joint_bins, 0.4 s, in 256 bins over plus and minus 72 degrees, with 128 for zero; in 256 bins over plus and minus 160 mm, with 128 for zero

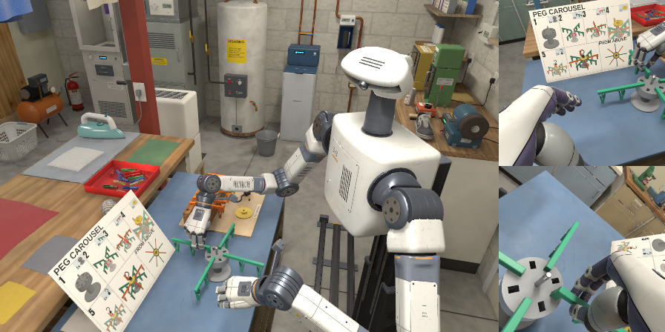R joints 15 26 -11 98 55 -78 -46, 520 -205 118, 4 1 -100, 50 87 3, 5, tips 15 36 125, 24 57 125, 6 57 126, -10 43 56, -22 41 51. L joints 10 41 -19 127 58 -69 30, 428 122 228, -18 -47 -87, -93 36 1, 96, tips 15 12 123, 21 -106 124, 4 -106 125, -13 -107 122, -28 -104 102. Torso joints 877. Base. Camera 559 777 1016, -18 -84 -51, -98 21 1

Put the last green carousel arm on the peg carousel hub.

127 128 128 126 128 130 126 0 128 128 128 128 128 128 128 128 128 128 128 128 128 128 128 128 128 128 128 128 128 128 255 128 128 128 128 128 128 128 128 128 128 128 128 128 128 128 128 128 128 128
